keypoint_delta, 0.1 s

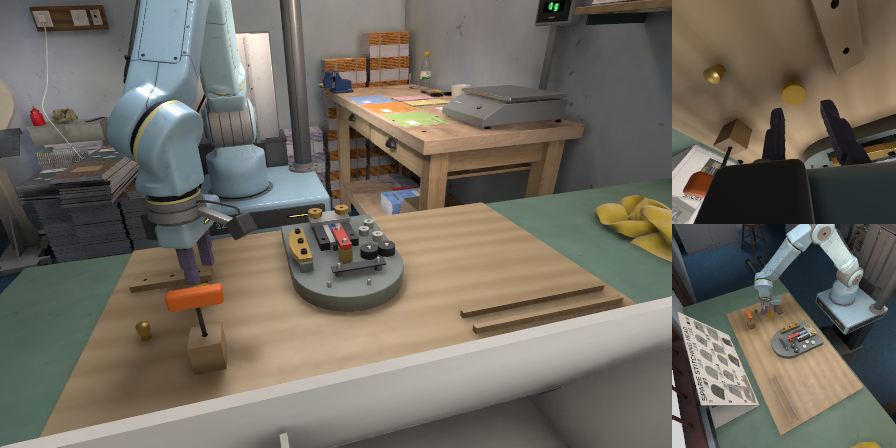R -206 280 430, 0 100 1, 12 -1 99, 37. Camera 349, -2 44 90, 100 4 0

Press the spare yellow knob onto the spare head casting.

R497504498499499496500501496
